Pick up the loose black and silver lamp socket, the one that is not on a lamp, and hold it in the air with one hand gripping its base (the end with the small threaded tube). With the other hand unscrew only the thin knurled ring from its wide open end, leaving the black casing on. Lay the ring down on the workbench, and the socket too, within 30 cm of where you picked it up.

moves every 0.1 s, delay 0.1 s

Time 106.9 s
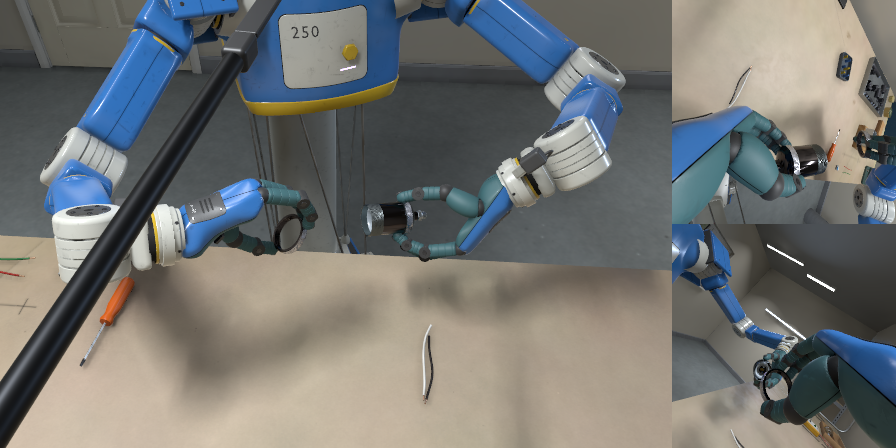C544 R485628376559576527574435520044t515516624i522574626m504575625e405638422 L523637390403508524505413549038t515481624i521429625m504427625e604631466

R491514496507520518500 L495510497480499492500
R492514496506521517500 L495510497480499491500
R493516496505522517500e477483508 L495511496479498491500
R493517496504522517500 L495512497479498491500
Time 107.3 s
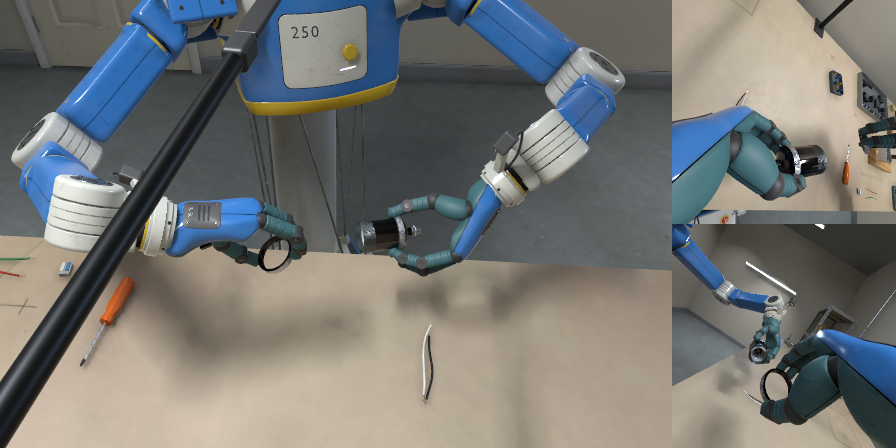C544 R481635374546587521589455492044t515516624i522574626m504575625e396634426 L521642388405525518495430571038t515481624i521429625m504427625e605633469

R493517497503522517500 L495512497480499492500
R494518497502523516500 L495512497480499491500
R495519497501524516500 L495513497480499491500
R495521498500524515500 L494514498480499491500
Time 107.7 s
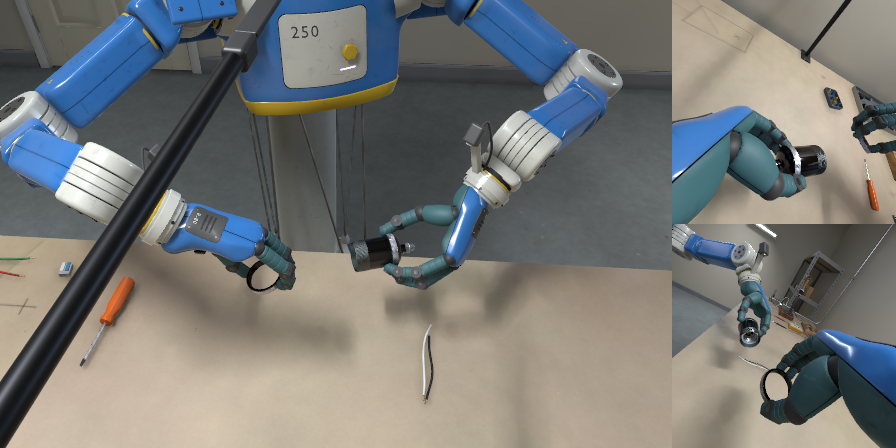C544 R478642372532594514591474466044t515516624i522574626m504575625e388627429 L520647386408538509487450586038t515481624i521429625m504427625e606636472

R496521498499524515500 L495514498480499492500
R497523498498525514500 L494515498480499492500
R497526498497525514500 L494520498480499491500
R496532498496524513500 L493524497482499492500
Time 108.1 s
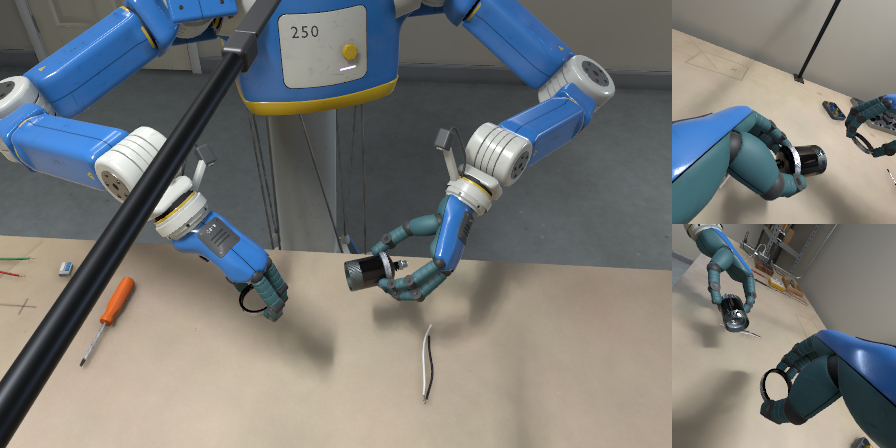C544 R475652370513599506576494435044t515516624i522574626m504575625e385622430 L517654384414551494481480596038t515481624i521429625m504427625e606641476

R495541497496517509500 L494529496488499494500
R495548496498510505500 L495529496494499498500
R496547497 L497525497
R497539499 L498521499
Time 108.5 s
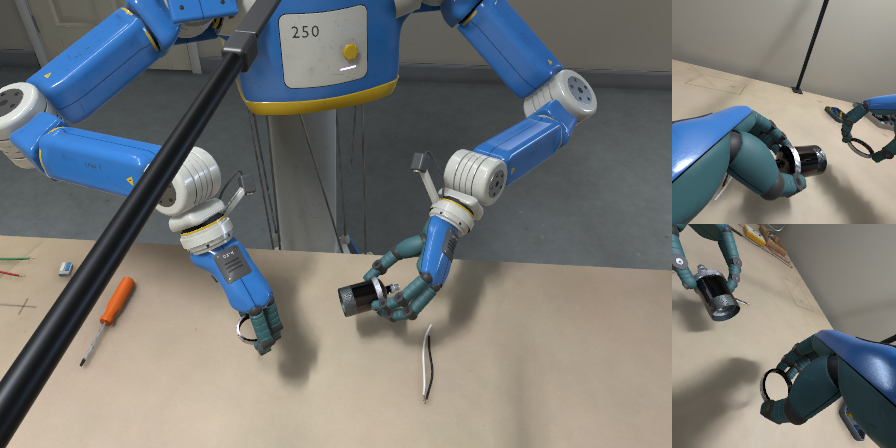C544 R473665369501600500559499420044t515516624i522574626m504575625e386627430 L515664382419556484480499598038t515481624i521429625m504427625e601650479

R499526501 L499514500
R500518501499500500500 L500511501
R500511501 L500507501
R500508502 L501505501
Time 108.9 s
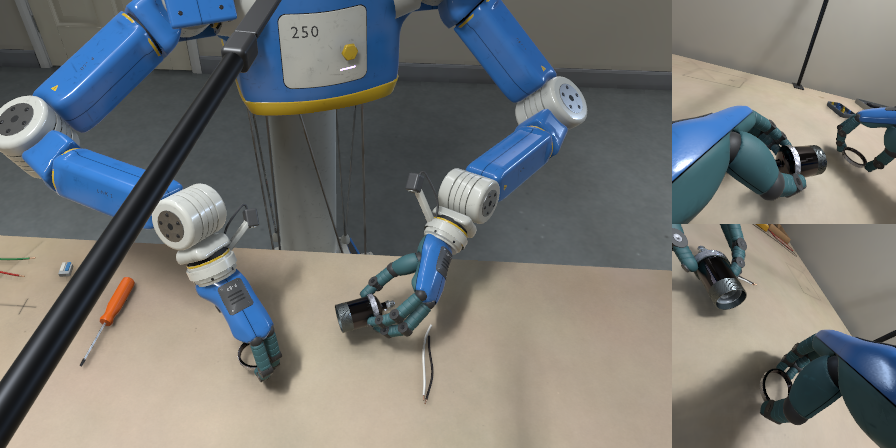C544 R472680368500600500558500418044t515516624i522574626m504575625e387632432 L514673381418555483479500598038t515481624i521429625m504427625e599653480

hold
hold
hold
Rt501511498i499491498m501498500 L500499501
Rt500504500i499497500m500499500 L500501501
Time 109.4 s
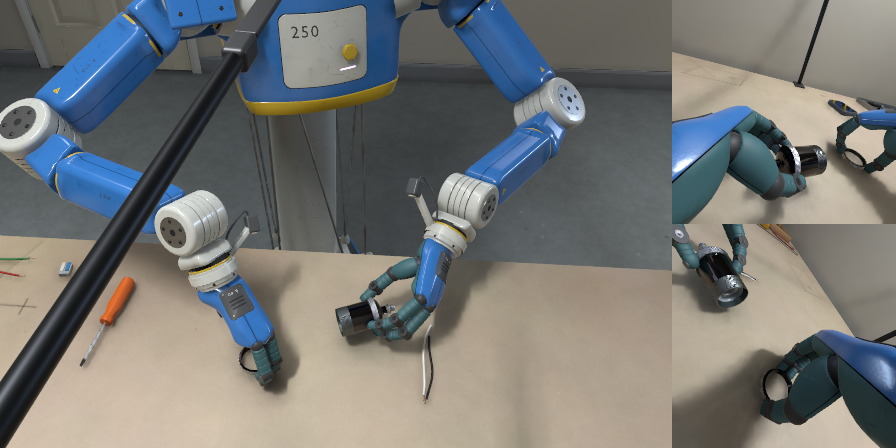C544 R472683368500600500558500418044t515516624i522574626m504575625e387634433 L514674381418555483479499598038t515481624i521429625m504427625e599653480

Rt500499500i500501500m500501500 L500503501
R500497501t500497500i500503500m500503500 L500504502e501498498
R500496501t500496500i500505500m500505500 L500504502e501498498
R500493501t500486499i500517499m500514500 L501504501e500499499
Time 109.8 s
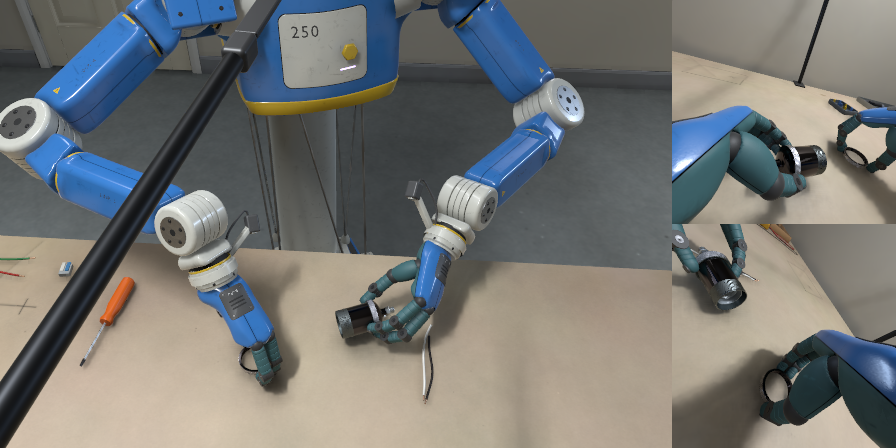C544 R472683368500600500558500418047t515514625i522576626m504576625e387634433 L514676381418555483479499598038t515481624i521429625m504427625e599654480

R499484500t500489500i500514500 L501504501
R497472500t500494500i500508500 L500505502
R493459499 L500504502
R488452498 L500502501
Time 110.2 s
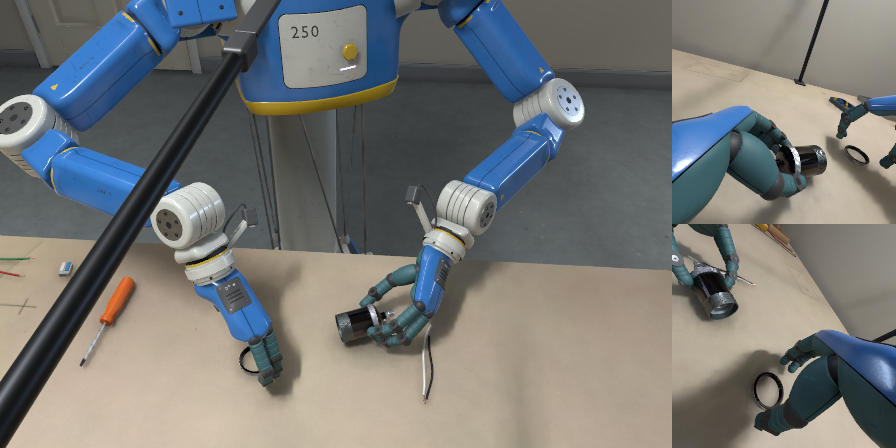C544 R471677367500600500558500418073t515503624i522591626m504589625e387631432 L514678381418555483479499598038t515481624i521429625m504427625e598654481

R482452496
R479458496
R481469496
R485480497 Lt501471492m501512497
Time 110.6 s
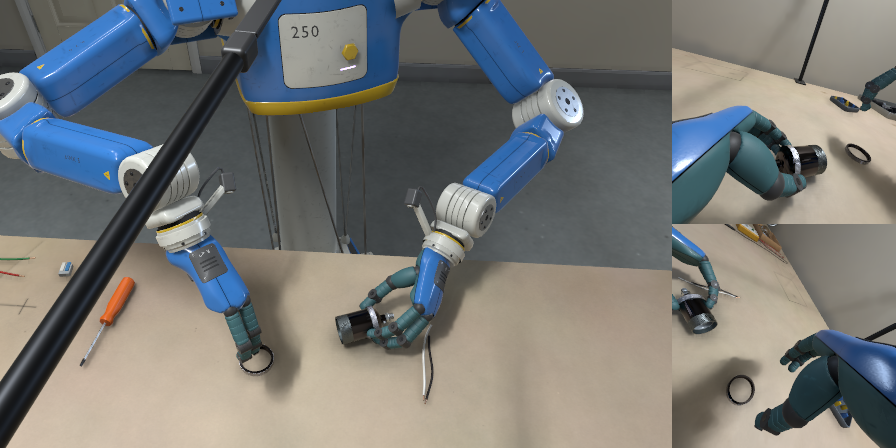C544 R465660366500600500558500418072t515503624i522591626m504590625e382621433 L514679381418555483479499598038t515481624i521429625m504427625e598654481

R492490498
hold
hold
hold
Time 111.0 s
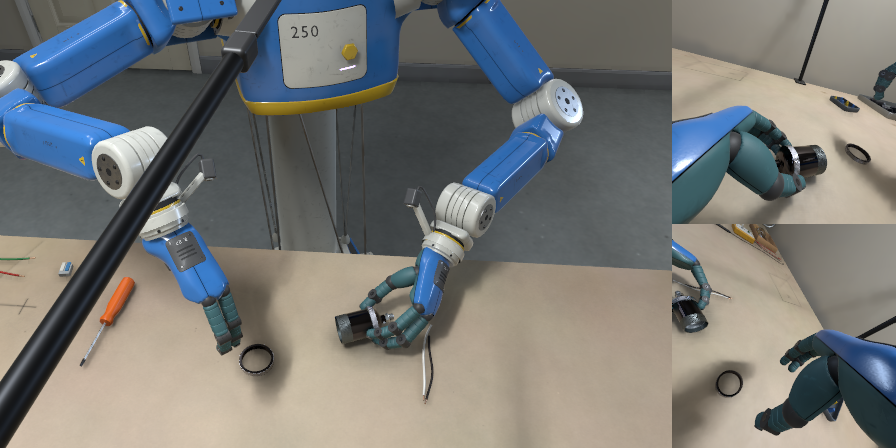C544 R461655365500600500558500418072t515503624i522591626m504590625e380618434 L514679381418555483479499598038t514481624i521429625m504427625e598654481

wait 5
Lt501485497i499508498m501507498
Lt501500500i500501500m500501500
Lt500502500i500498500m500498500
Lt500503500i500496500m500496500
Lt500508500i500489500m500489500
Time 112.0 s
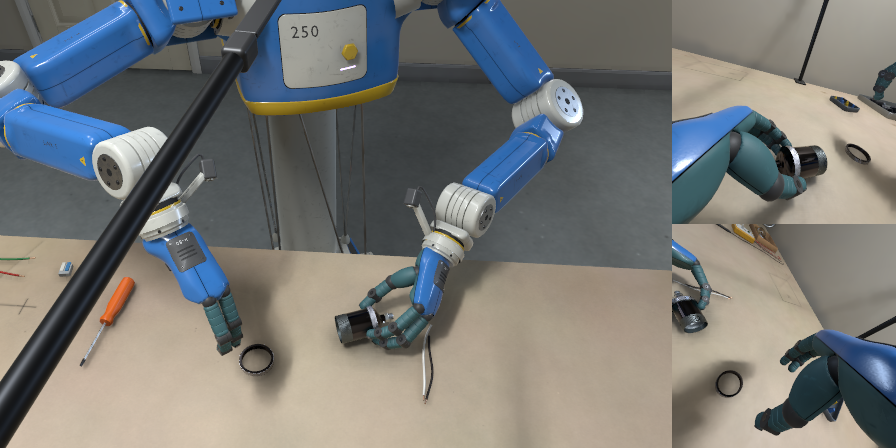C544 R461655365500600500558500418072t515503624i522591626m504590625e380618434 L514679381418555483479499598041t514483624i521428625m504427625e598654481

Lt501520500i500477500m500479500
R501499501 Lt501516500i500482500m500484500
Lt501509500
hold
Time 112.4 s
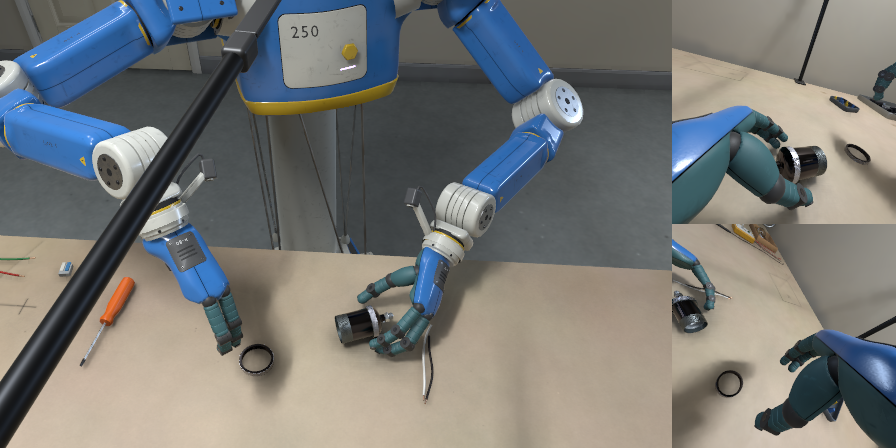C544 R461655365500600500558500418072t515503624i522591626m504590625e380618434 L514679381418555483479499598077t515500625i521407626m504407626e598654481

hold
Lt500499500
hold
L503495502
L507490503
L513480504
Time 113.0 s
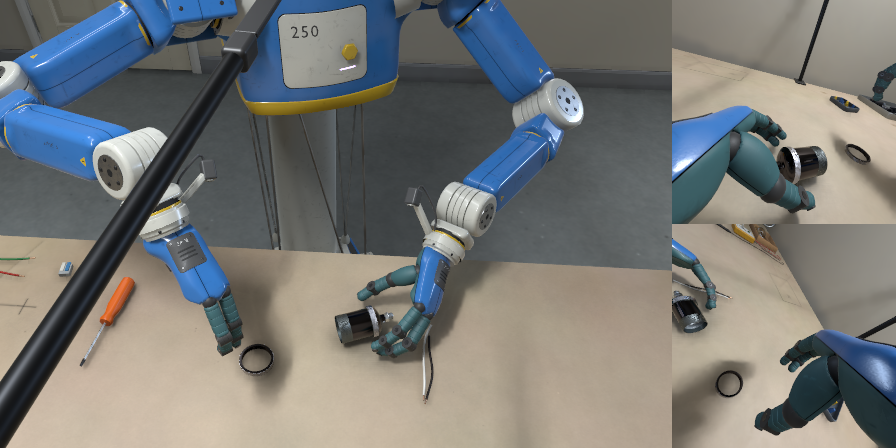C544 R461655364500600500558500418072t515503624i522591626m504590625e381618433 L515678381418555483479499598080t515500625i521406625m504406626e598654481

L520469505
L524457506
L527451507
L523455507
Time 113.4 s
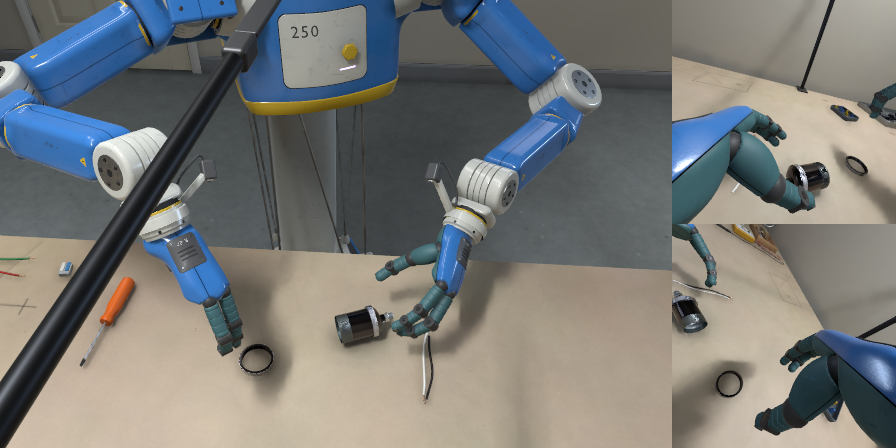C544 R461655364500600500558500418072t515503624i522591626m504590625e381618433 L522666383419555483479499598080t515500625i521406625m504406626e605648482

L518465505
L510479504
Le505489499
L501497501
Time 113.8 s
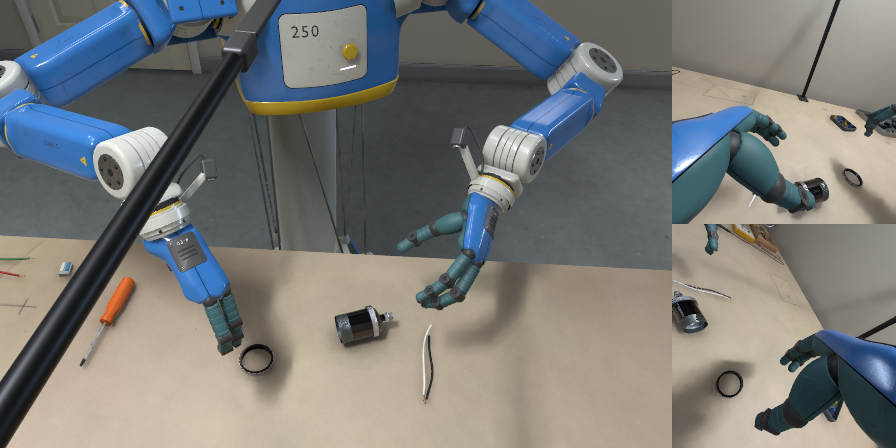C544 R461655365500600500558500418072t515503624i522591626m504590625e381618433 L529654384419555483479500598080t515500625i521406625m504406626e612639484

hold
L500499501
hold
hold
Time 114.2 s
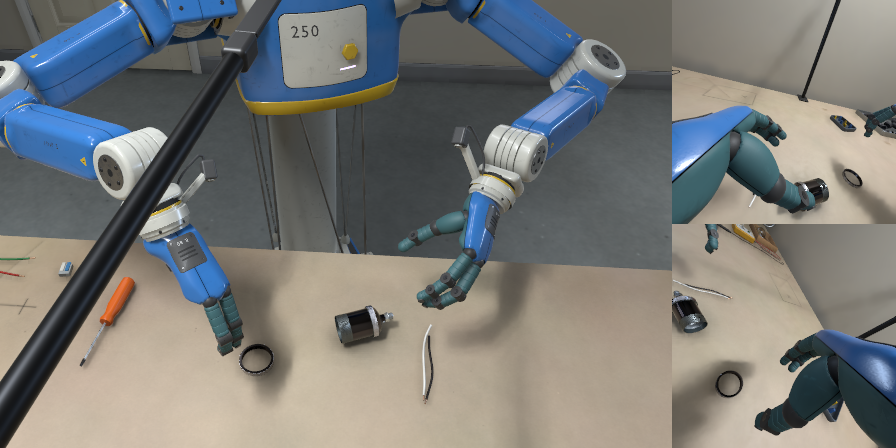C544 R461655365500600500558500418072t515503624i522591626m504590625e381618433 L529654384418555483479499598080t515500625i521406625m504406626e612637483

hold
hold
hold
hold
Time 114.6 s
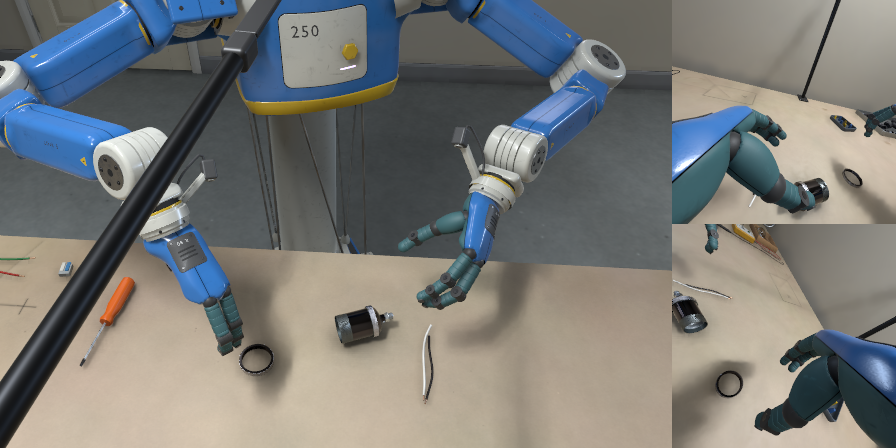C544 R461655365500600500558500418072t515503624i522591626m504590625e381618433 L529654384418555483479499598080t515500625i521406625m504406626e612637484

hold
hold
hold
hold
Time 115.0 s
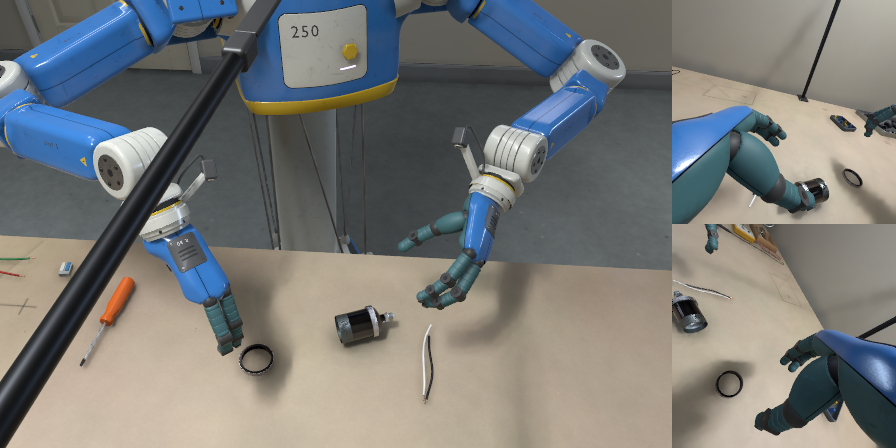C544 R461655365500600500558500418072t515503624i522591626m504590625e381618433 L529654384418555483479499598080t515500625i521406625m504406626e612637484

done
